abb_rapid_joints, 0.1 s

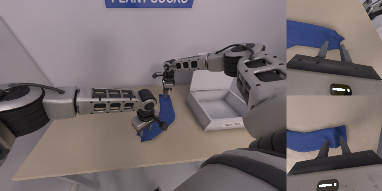R joints 96 51 -122 70 -76 66 -49, 512 -397 900, 0 0 -100, 90 -44 0, 35. L joints 88 -15 -108 81 91 -72 106, 325 -149 899, 0 0 -100, -18 98 0, 38. Torso joints 455. Base. Head -26 41. Camera 116 -37 1335, 68 -33 -66, -43 -90 0
T_ROB_R: MoveAbsJ [96.5,51.3,-122.2,69.8,-75.8,66.0,-49.3], vmax, fine, tool0;
T_ROB_R: g_MoveTo 34.5;
T_ROB_L: MoveAbsJ [88.3,-14.7,-107.8,80.9,91.1,-72.3,106.1], vmax, fine, tool0;
T_ROB_L: g_MoveTo 37.5;
Set_torso [454.5];
Set_base [0.0,0.0,0.0];
Set_head [-25.8,41.2];

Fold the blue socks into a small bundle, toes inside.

T_ROB_R: MoveAbsJ [102.5,54.3,-123.7,82.6,-79.4,68.1,-32.5], vmax, fine, tool0;
T_ROB_R: g_MoveTo 40.5;
T_ROB_L: MoveAbsJ [92.2,-9.2,-106.0,90.7,92.1,-73.4,109.8], vmax, fine, tool0;
T_ROB_L: g_MoveTo 46.5;
Set_base [0.0,0.1,0.0];
Set_head [-25.7,41.2];
